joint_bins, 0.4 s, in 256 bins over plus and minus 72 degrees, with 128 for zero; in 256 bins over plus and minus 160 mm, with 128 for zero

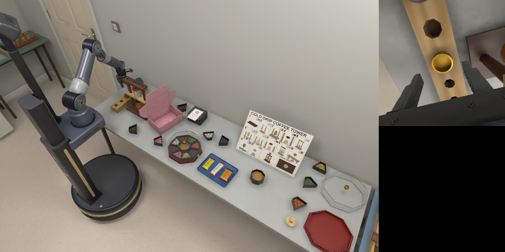R joints -13 58 79 0 43 13, 548 111 135, 0 -1 -100, 1 -100 1, 68. Torso joints 573. Base. Camera -495 -1353 1476, 54 42 -73, 58 -81 -4

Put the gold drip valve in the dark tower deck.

128 132 128 128 123 128 157 128 128 128 128
